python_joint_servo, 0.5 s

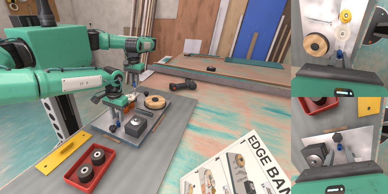R joints 95 31 -104 109 90 -77 -12, 522 -89 892, 0 0 -100, -100 0 0, 36. L joints 81 41 -77 121 -92 100 -11, 475 144 964, 0 0 -100, -100 0 0, 19. Torso joints 596. Base. Camera 891 -487 1317, -41 75 -51, 88 48 -1
right.servo_j([1.657, 0.539, -1.820, 1.911, 1.566, -1.352, -0.203])
right.gripper.move(0.036)
left.servo_j([1.422, 0.716, -1.346, 2.113, -1.605, 1.738, -0.195])
left.gripper.move(0.019)
torso.move(0.596)
base.move(0.000, 0.000, 0.000)

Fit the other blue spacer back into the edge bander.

right.servo_j([1.632, 0.532, -1.831, 1.901, 1.540, -1.335, -0.199])
left.servo_j([1.416, 0.719, -1.350, 2.114, -1.613, 1.733, -0.197])
left.gripper.move(0.000)
